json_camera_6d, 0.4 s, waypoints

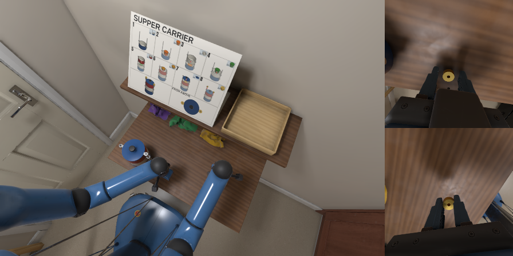R 111 249 914, -2 40 92, 4 92 -40, 23. L -146 249 999, -2 39 92, 88 44 -17, 44. Base. Camera 1037, 2 -40 -92
{"right": {"position": [0.111, 0.249, 0.914], "rotation": [0.999, -0.029, 0.030, 0.039, 0.915, -0.401], "gripper": 0.023}, "left": {"position": [-0.146, 0.249, 0.999], "rotation": [0.467, -0.809, 0.356, 0.884, 0.436, -0.170], "gripper": 0.044}, "base": [0.000, 0.000, 0.000]}

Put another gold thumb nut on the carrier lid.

{"right": {"position": [0.111, 0.248, 0.914], "rotation": [0.999, -0.022, 0.031, 0.033, 0.915, -0.402], "gripper": 0.017}, "left": {"position": [-0.146, 0.250, 1.000], "rotation": [0.467, -0.810, 0.355, 0.884, 0.436, -0.170], "gripper": 0.037}, "base": [0.000, 0.000, 0.000]}
